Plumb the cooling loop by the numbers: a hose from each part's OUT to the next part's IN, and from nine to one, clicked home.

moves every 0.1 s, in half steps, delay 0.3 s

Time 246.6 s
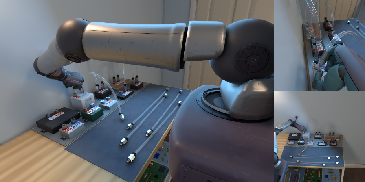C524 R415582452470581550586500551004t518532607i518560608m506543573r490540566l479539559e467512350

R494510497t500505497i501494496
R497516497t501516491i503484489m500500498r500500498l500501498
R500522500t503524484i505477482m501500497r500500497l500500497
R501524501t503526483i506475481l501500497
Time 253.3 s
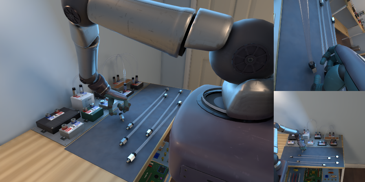C524 R479607416511596476590500543016t517525607i517569607m507543574r490540566l478539559e472493355

hold
hold
hold
hold
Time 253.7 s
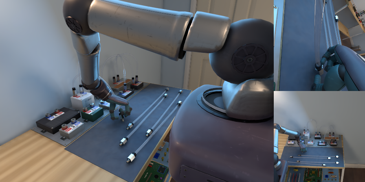C524 R480612416512596476590500543016t517525607i517569607m507543574r490540566l478539559e471498356

hold
R500498500
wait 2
R501502499496502498500t500504500i500495500
R501504499493504496500
hold
R501500499496504498500t500503500i500495500
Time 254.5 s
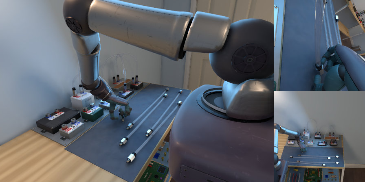C524 R480612416511596476590500543016t517525607i517569607m507543574r490540566l478539559e471498356

hold
Rt500498500i500498500
R503500500t501507496i502492495m500500499r500500499l501501499
Rt502517490i503483489m500500497r500500497l501501498
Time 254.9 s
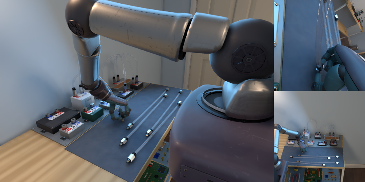C524 R480613416513595473591499541009t517529607i518564608m507543574r490540566l478539559e472499358

Rt503525486i505478485l501500497
R503498500t503522488m500500497r500500497l501500497
R501490499t504524487i502476483m500500497r500500497
R501480499i505475482m500500497r500500497l500500498
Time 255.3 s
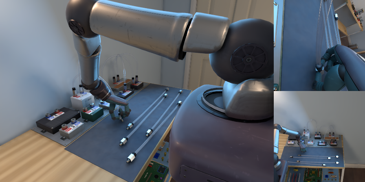C524 R480613416512595472591500540006t517531605i520561607m507543573r490540565l479539558e472499358

R501464499t504524485m500500497r500500497l500500498
R503454500i506475481m500500497l500500498
R503462500m500500497r500501497l500501498
R503478500
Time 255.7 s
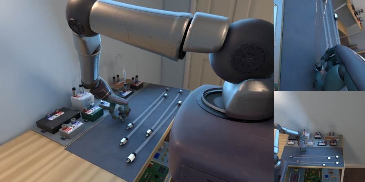C524 R480611416512595472591500541005t517532606i518561609m507543569r490540561l479539555e472498358

Rm500501497r500501498l500501498
hold
hold
R496468493515500505500m500501499r500501499l500501499
